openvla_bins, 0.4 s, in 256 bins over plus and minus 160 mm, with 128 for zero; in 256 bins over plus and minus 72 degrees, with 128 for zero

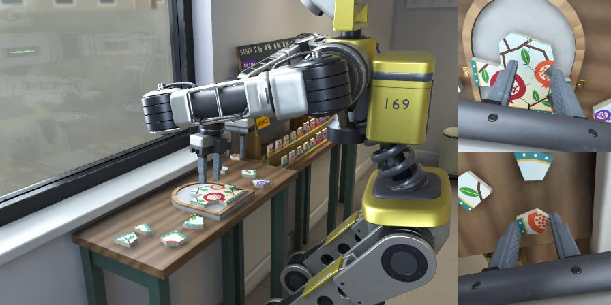R 23 0 1378, 2 95 32, -85 -15 50, 38. L -52 66 1164, -4 97 25, 67 -16 72, 42. Base. Camera 488, -3 -95 -32

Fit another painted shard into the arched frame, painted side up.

113 131 72 127 76 111 78 119 142 82 133 154 131 133 128 128 128
